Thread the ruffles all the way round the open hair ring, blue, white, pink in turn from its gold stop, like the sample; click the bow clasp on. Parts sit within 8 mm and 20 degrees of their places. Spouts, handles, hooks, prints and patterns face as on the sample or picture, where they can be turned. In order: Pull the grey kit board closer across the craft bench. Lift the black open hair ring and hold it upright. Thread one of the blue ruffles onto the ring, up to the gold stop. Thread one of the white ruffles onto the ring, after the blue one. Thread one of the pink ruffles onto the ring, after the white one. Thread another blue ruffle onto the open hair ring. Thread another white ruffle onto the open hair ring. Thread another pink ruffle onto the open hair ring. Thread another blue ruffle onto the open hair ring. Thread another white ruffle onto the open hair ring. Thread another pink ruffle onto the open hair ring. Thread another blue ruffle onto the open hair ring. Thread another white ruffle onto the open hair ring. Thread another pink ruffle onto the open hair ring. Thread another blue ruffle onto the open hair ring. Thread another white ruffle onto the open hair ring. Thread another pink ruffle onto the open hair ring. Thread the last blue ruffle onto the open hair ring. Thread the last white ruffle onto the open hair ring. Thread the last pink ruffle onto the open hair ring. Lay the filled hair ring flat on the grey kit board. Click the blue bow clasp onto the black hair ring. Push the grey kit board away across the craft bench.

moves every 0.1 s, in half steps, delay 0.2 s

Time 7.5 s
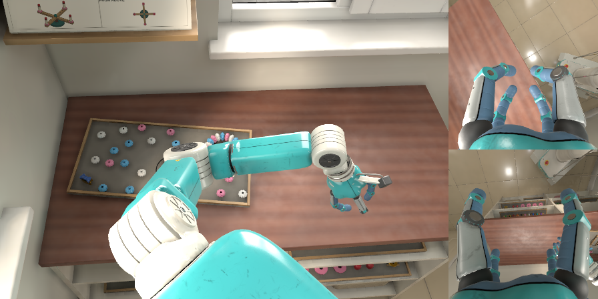C555 R633664312500600500432500573126t500427623i572500623m500572623r428500623e656623243 L593708362551585486519473406034t500524623i524500623m500476623r476500623e500681373

B523467483
B518466491
B512465501
L494494497 B507464510
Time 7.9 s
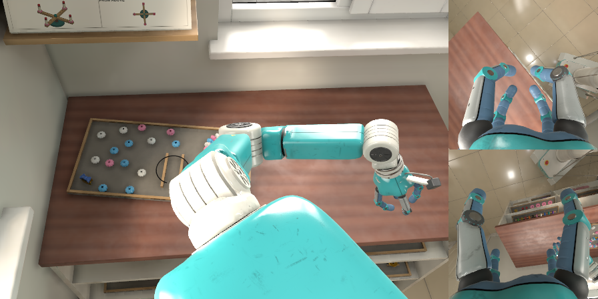C555 R649664307500600500442500581126t500427623i572500623m500572623r428500623e661623236 L615708362548585479507473404034t500524623i524500623m500476623r476500623e522681384

B502463519
R494496500 L494496500 B499463525
B498464518
B499466513
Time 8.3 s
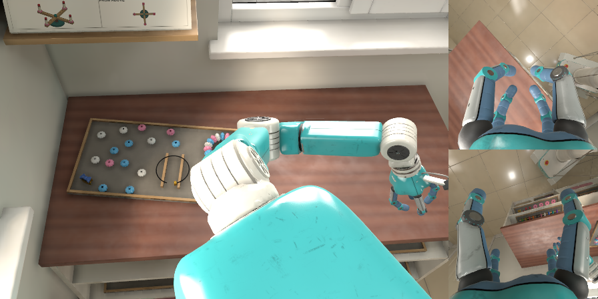C555 R651664308500600500442500582126t500427623i572500623m500572623r428500623e663623238 L618708363548585479506473404034t500524623i524500623m500476623r476500623e523681385

R504498496 B500466525
L499498499500498500500 B501466539
R493496501 B501467545
B502469551
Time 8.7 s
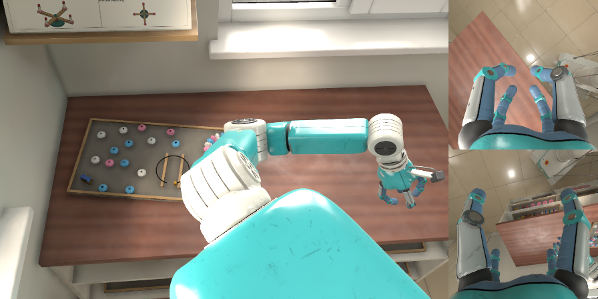C555 R650664314500600500438500579126t500427623i572500623m500572623r428500623e665623244 L613708367549585482511473404034t500524623i524500623m500476623r476500623e517681383

R500498500 B502471555
L503498500 B503472564
B504474570
B504477573
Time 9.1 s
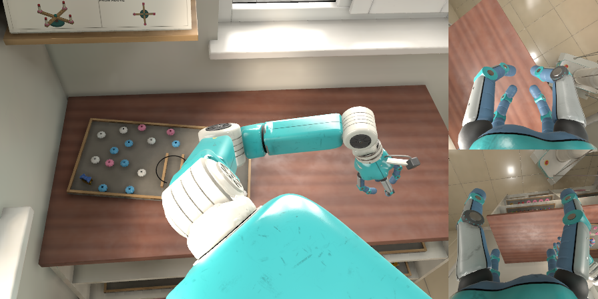C555 R643664327500600500428500570126t500427623i572500623m500572623r428500623e668623260 L600708375552585489524473407034t500524623i524500623m500476623r476500623e503681379

R498498501 B505479579
B506482580
L498498501 B507484586
B508486591
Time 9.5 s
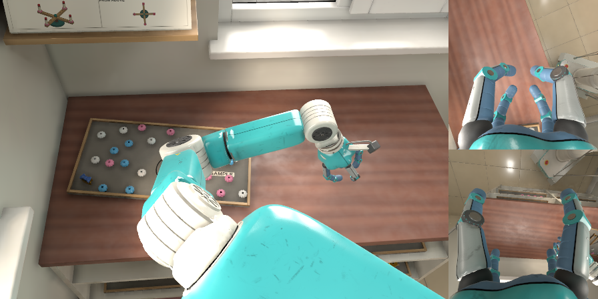C555 R630664347500600500415500553126t500427623i572500623m500572623r428500623e668623291 L578708384553585501544473414034t500524623i524500623m500476623r476500623e480681365

B508489591
B509492591
L500498500 B510495590
B511498590
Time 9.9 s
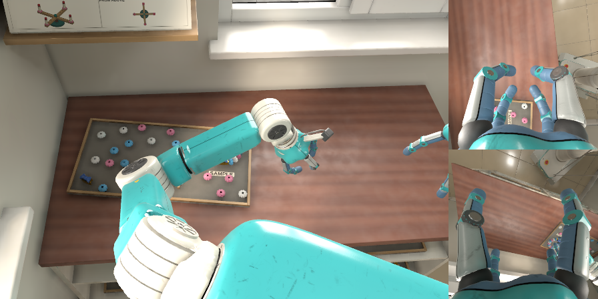C555 R613664364500600500406500533126t500427623i572500623m500572623r428500623e663623314 L554708389551585512561473426034t500524623i524500623m500476623r476500623e464681352

R498498500 B511500590
B511503587
B511506582
B510509576
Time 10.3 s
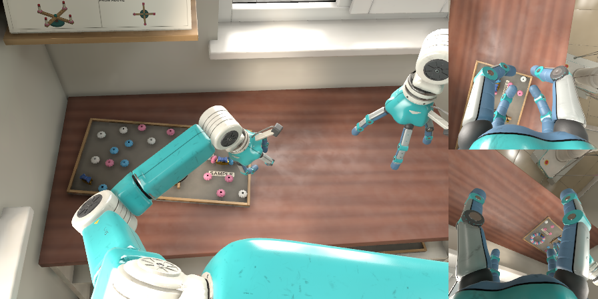C555 R586664381500600500400500505126t500427623i572500623m500572623r428500623e646623351 L522708389546585526580473446034t500524623i524500623m500476623r476500623e445681324

B509512570
B508514561
B508517551
B507520547
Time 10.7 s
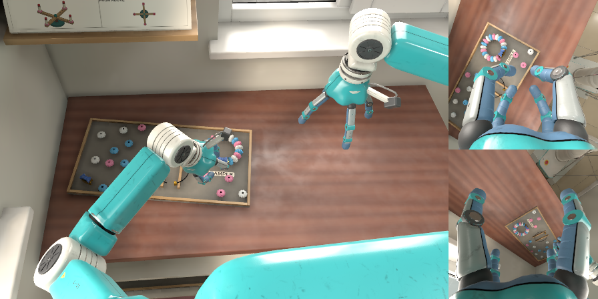C555 R562664390500600500402500482126t500427623i572500623m500572623r428500623e630623371 L498708383539585536590473466034t500524623i524500623m500476623r476500623e439681306

B506522543
B505524538
B505525537
B506527534
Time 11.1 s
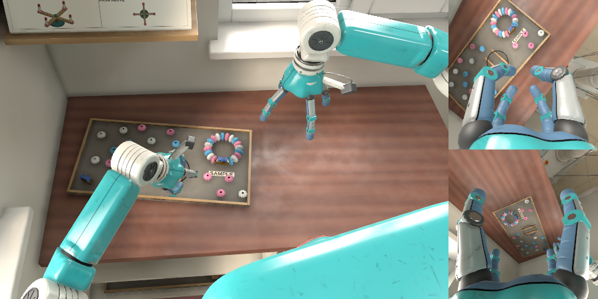C555 R542664393500600500406500466126t500427623i572500623m500572623r428500623e613623387 L480708375532585542595473482034t500524623i524500623m500476623r476500623e435681289

L501496498 B507528531
B507530521
B506531511
R506498499 B505531505
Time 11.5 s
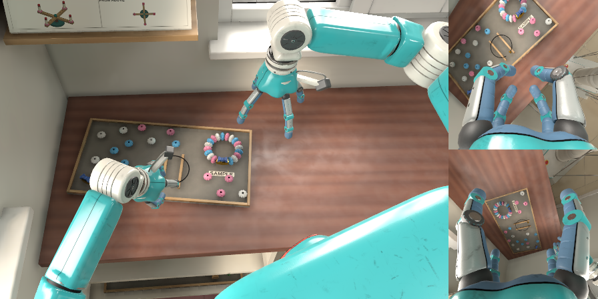C555 R530664393500600500411500455126t500427623i572500623m500572623r428500623e601623395 L470708368527585545596473493034t500524623i524500623m500476623r476500623e435681278

L505496497
hold
hold
hold
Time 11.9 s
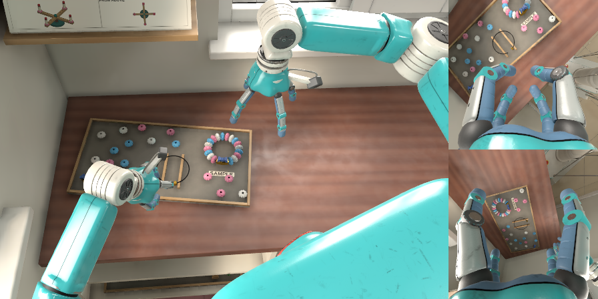C555 R527664393500600500412500453126t500427623i572500623m500572623r428500623e598623397 L468708367526585546596473495034t500524623i524500623m500476623r476500623e435681276

hold
hold
hold
hold
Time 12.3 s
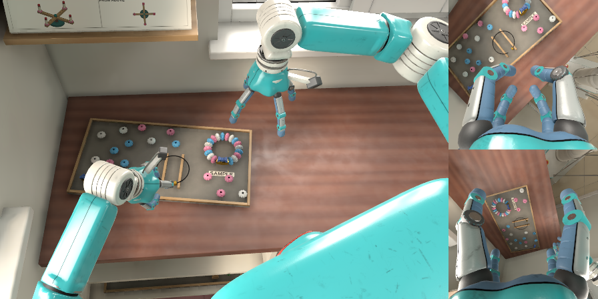C555 R527664394500600500412500453126t500427623i572500623m500572623r428500623e598623397 L468708368526585546596473495034t500524623i524500623m500476623r476500623e435681276

B500500500
hold
L498496499505502504500
R504496498 L500492510508506509500
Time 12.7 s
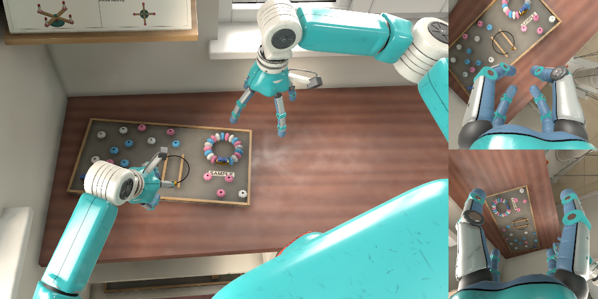C555 R526664393500600499412500452126t500427623i572500623m500572623r428500623e598623396 L468708366526585546596473496034t500524623i524500623m500476623r476500623e436681275

R503500505 L495494522511510514500
L493490525516514518500
R502496494 L488484524521516525500
R499494492 L484480526526520531500
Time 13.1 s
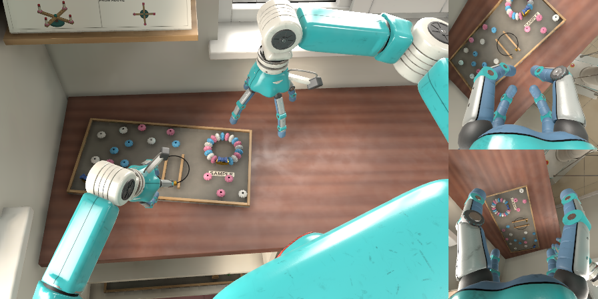C555 R528664394500600500412500453126t500427623i572500623m500572623r428500623e599623396 L467707371522584550597481488034t500524623i524500623m500476623r476500623e435680277

R497496498 L484476536530524537500
L482470545533530545500
L485464547536534552500
L489456545538536558500
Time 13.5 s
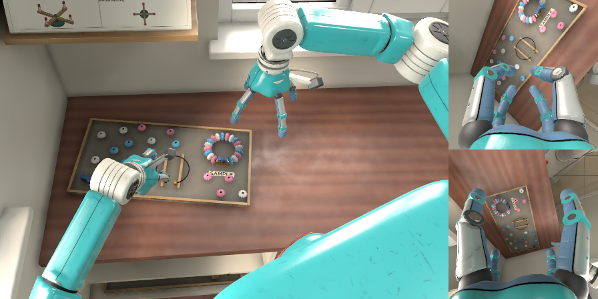C555 R527664393500600500412500453126t500427623i572500623m500572623r428500623e598623396 L464703379512576564595509471034t500524623i524500623m500476623r476500623e433678279

L495448545540540565500e494486511
L501442544542542572500
L508436545543546581500
R501498498 L517430539544548589500e490476512
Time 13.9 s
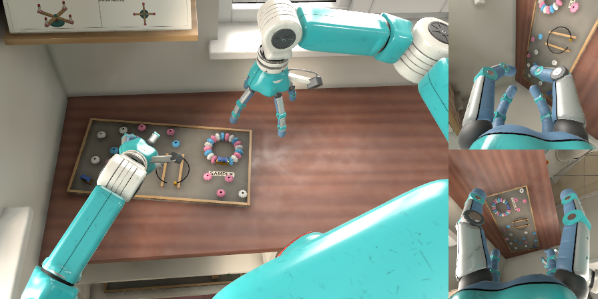C555 R527664393500600500412500453126t500427623i572500623m500572623r428500623e598623396 L461693390502558581568559456034t500524623i524500623m500476623r476500623e431674281

L529430531546550596500e491480511
L544430522547550601500e491478511
L554434512549550608500e488474511
L566442504551552612500e488472511
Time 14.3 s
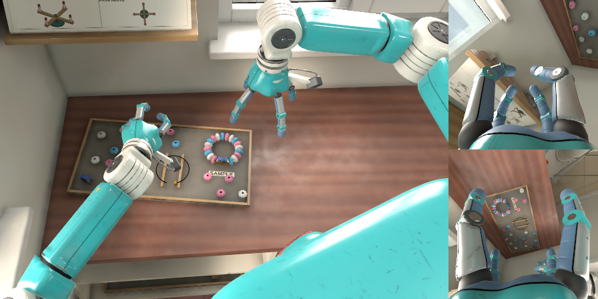C555 R527664393500600500412500453126t500427623i572500623m500572623r428500623e598623396 L466678398505529596498596471034t500524623i524500623m500476623r476500623e429668284

L576454492553552616500e492472514
L582468481556552622500e491470511
L585486468558554623500e490470510
L583506457561556623500
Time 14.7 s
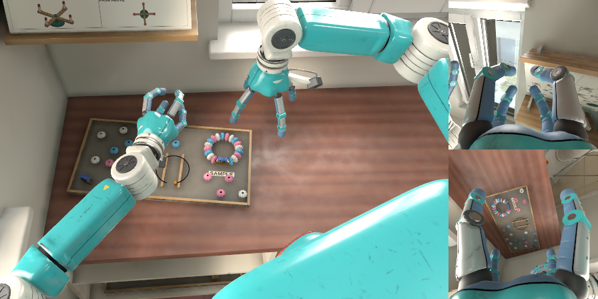C555 R527664394500600500412500453126t500427623i572500623m500572623r428500623e598623396 L481667399530505595423560521034t500524623i524500623m500476623r476500623e427662287

L576524450562558621500
L563536450563560617500
L543544455564562612500e496468515
L520546465563562607500
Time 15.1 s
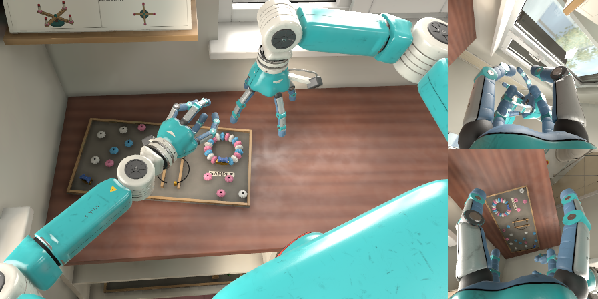C555 R527664394500600500412500453126t500427623i572500623m500572623r428500623e598624396 L497669391560506580423476559034t500524623i524500623m500476623r476500623e425657288

L499542479560562601500
L478536493555562595500
L461524504550562588500
L446516510543560583500
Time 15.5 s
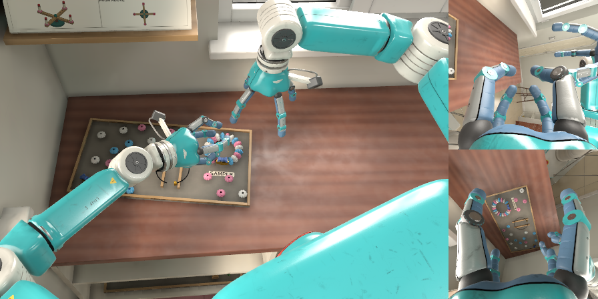C555 R527664394500600500412500453126t500427623i572500623m500572623r428500623e598623396 L502681383577536552511411545034t500524623i524500623m500476623r476500623e425648294

L433510510536560580500
L425506507528558574500
L421498506522556569500e511462524
L418492503514554565500e512468520
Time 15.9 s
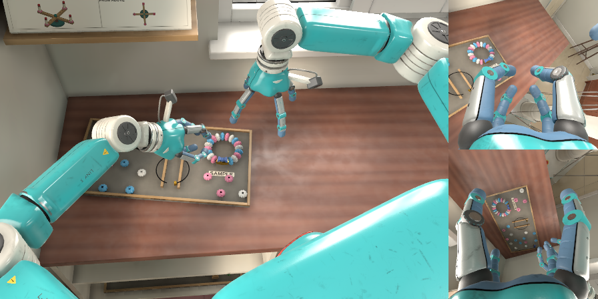C555 R527664394500600500412500453126t500427623i572500623m500572623r428500623e598623396 L489685384565568535572431499034t500524623i524500623m500476623r476500623e427639300

L418484501509550559500e513466523
L421478496502546552500e512468517
L425474494498542547500e512472514
L432470492496538540500e512474517
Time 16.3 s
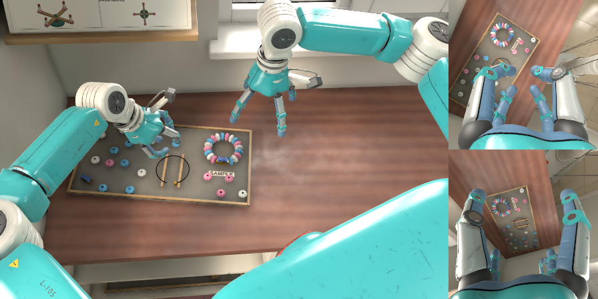C555 R527664394500600500412500453126t500427623i572500623m500572623r428500623e598624397 L470684385540589522587471461034t500524623i524500623m500476623r476500623e430632304

L438468488493534535500e510474513
L443468488491528531500e510480513
L450468488492524527500e508482509
L460472489491520521500e508484506
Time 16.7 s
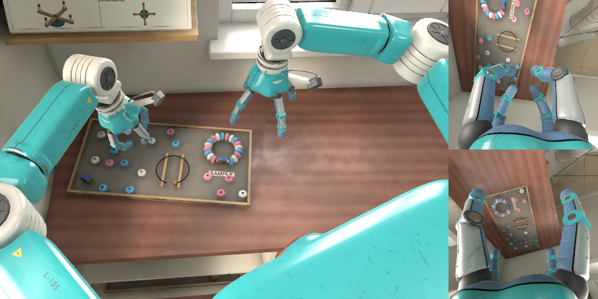C555 R527664393500600500412500453126t500427623i572500623m500572623r428500623e598623397 L455679383517598510578493438034t500524623i524500623m500476623r476500623e432627307

L469476488492516517500e507484508
L478480490493512512500e505488504
L483482492495508509500e503494505
L492488494496504505500
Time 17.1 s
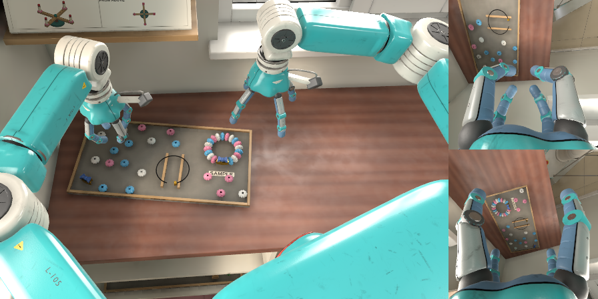C555 R527664393500600500412500453126t500427623i572500623m500572623r428500623e598624397 L446674381503600502569500428034t500524623i524500623m500476623r476500623e433623308

hold
hold
hold
R501498498 L501500498
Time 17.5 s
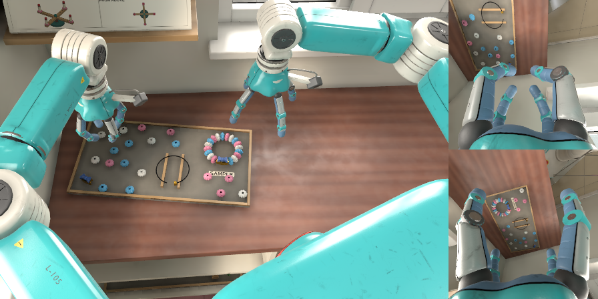C555 R527664394500600500412500453126t500427623i572500623m500572623r428500623e598623397 L444672380500600500567500426034t500524623i524500623m500476623r476500623e433623309

R501504498e500514500 L501504498e500508500
R501514498e497528500 L501514498e500516500
R500524497e497536500 L501524498e500524500
R501530498e497542500 L501532498e500532500
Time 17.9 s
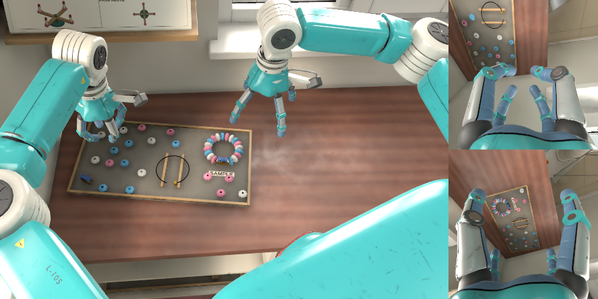C555 R527665394500600500412500453126t500427623i572500623m500572623r428500623e598626397 L444673380500600500567500426034t500524623i524500623m500476623r476500623e433625309

R502538497e500550500 L500538497e500540500
R502546497e497556500 L500544497e500546500
R500550497e497558500 L501548498e500548500
R500546497e497556500 L501546498e500548500
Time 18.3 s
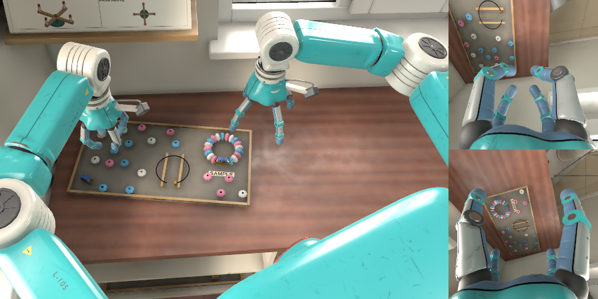C555 R527672394500600500412500453126t500427623i572500623m500572623r428500623e598634397 L444680380500600500567500426034t500524623i524500623m500476623r476500623e433630309

R501542498e497552500 L501544498e500546500
R501540498e499550502 L501540498e500546500
R501544498e499552502 L501542498e500546500
R501544498e499552502 L501542498e500546500
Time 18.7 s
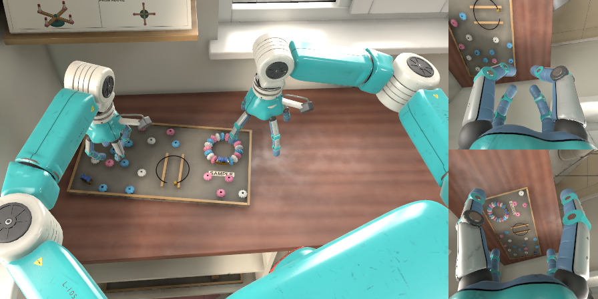C555 R527683393500600500412500453126t500427623i572500623m500572623r428500623e597646397 L444691380500600500567500426034t500524623i524500623m500476623r476500623e433641309

R501544498e499552502 L501542498e498546499
R501542498e499550502 L501542498e497546500
R501542498e499550502 L500542497e497546500
R501542498e499550502 L501542498e497546500
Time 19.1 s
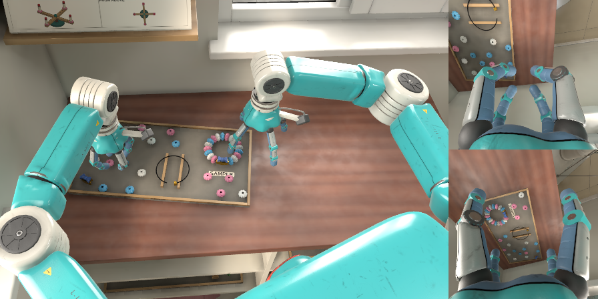C555 R527695394500600500412500453126t500427623i572500623m500572623r428500623e597660397 L444703380500600500567500426034t500524623i524500623m500476623r476500623e433653309

R500542497e499550502 L501542498e499546502
R501544498e499552502 L501544498e497548500
R501544498e499552502 L501544498e497546500
R501542498e499550502 L501542498e497544500
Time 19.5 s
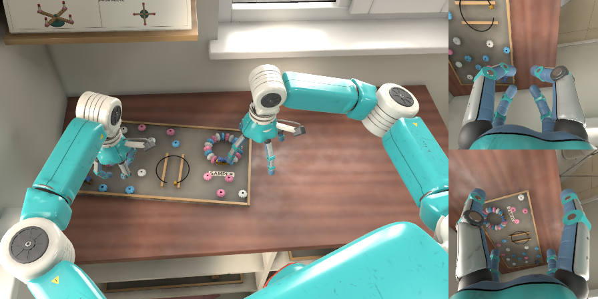C555 R527705393500600500412500453126t500427623i572500623m500572623r428500623e597671397 L444713380500600500567500426034t500524623i524500623m500476623r476500623e432663309

R501536498e499544502 L501536498e497540500
R500530497e499540502 L500530497e497538500
R500530497e499540502 L500530497e497536500
R501532498e499538502 L501532498e497536500
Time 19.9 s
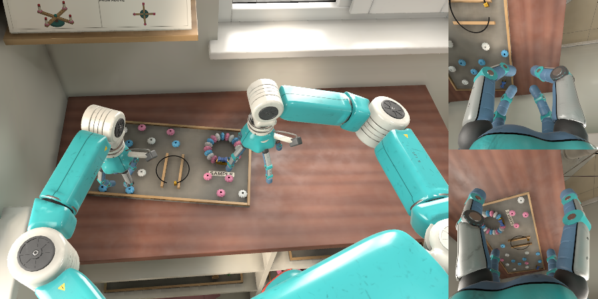C555 R527713394500600500412500453126t500427623i572500623m500572623r428500623e597679397 L444721380500600500567500426034t500524623i524500623m500476623r476500623e432670309

R501530498e499536502 L501528498e496532502
R501530498e497538503 L501530498e497532500
R501536498e497546503 L501538498e496540502
R501538498e497548503 L501538498e496544502
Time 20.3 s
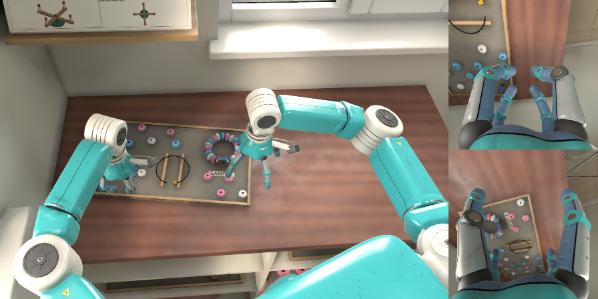C555 R527720394500600500412500453126t500427623i572500623m500572623r428500623e596687398 L444728380500600500567500426034t500524623i524500623m500476623r476500623e431678309

R501532498e497544503 L501532498e494540501
R500524497e496538505 L500522497e496534502
R501514498e496528502 L501514496e496524502
R501504498e497514500 L501504498
